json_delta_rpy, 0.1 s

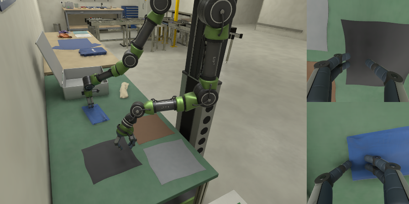R 506 -497 19, 0 0 -100, -5 100 0, 30, tips 0 -24 146, 12 23 146, -12 23 146. L 431 98 72, 0 0 -100, 100 -2 0, 34, tips 0 26 145, 12 -25 146, -12 -25 147. Base. Camera 682 833 817, -42 -75 -51, -88 46 4

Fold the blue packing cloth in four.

{"right": {"position": {"x": -0.5, "y": -0.1, "z": -0.7}}, "left": {"grip": 0.28}}
